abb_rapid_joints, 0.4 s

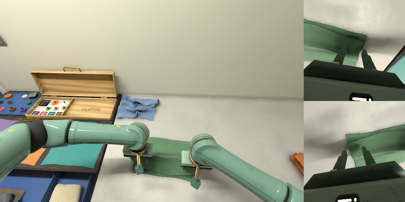R joints 39 25 -67 100 69 -107 91, 400 -94 856, 14 1 -99, -10 99 0, 46. L joints 58 31 -91 100 78 -91 107, 391 123 853, 8 1 -100, -10 99 0, 46. Torso joints 424. Base. Head 11 43. Camera 120 16 1467, 72 15 -68, 20 -98 0
T_ROB_R: MoveAbsJ [39.1,24.5,-66.9,99.6,68.7,-106.6,91.4], vmax, fine, tool0;
T_ROB_R: g_MoveTo 46.1;
T_ROB_L: MoveAbsJ [57.7,31.5,-90.6,100.3,78.3,-91.1,106.8], vmax, fine, tool0;
T_ROB_L: g_MoveTo 46.3;
Set_torso [424.3];
Set_base [0.0,0.0,0.0];
Set_head [11.5,42.9];

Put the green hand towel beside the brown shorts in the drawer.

T_ROB_R: MoveAbsJ [38.8,27.4,-67.6,110.8,69.6,-113.4,98.9], vmax, fine, tool0;
T_ROB_L: MoveAbsJ [62.1,30.3,-88.3,97.8,84.7,-94.3,106.5], vmax, fine, tool0;
Set_base [0.2,0.0,0.0];
